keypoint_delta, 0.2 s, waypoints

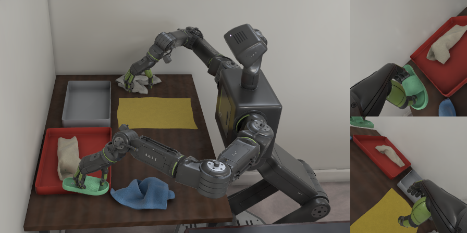R -95 969 1632, 0 100 1, -95 0 -33, 70, tips 15 5 124, 21 89 125, 4 89 125, -13 90 121, -27 91 108. L -217 1025 1109, -5 100 0, 100 5 -5, 37, tips 15 -16 125, 21 -70 125, 4 -66 125, -13 -77 121, -27 -64 109. Base. Camera 1935, 3 56 83, 100 -6 0

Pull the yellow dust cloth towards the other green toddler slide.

R500500500504500501496500499t500501500i500500500m500500500r500499500l500500500 L505487499487499502517501504t501487498i500508498m500502499r500501500l500500500 B500500500
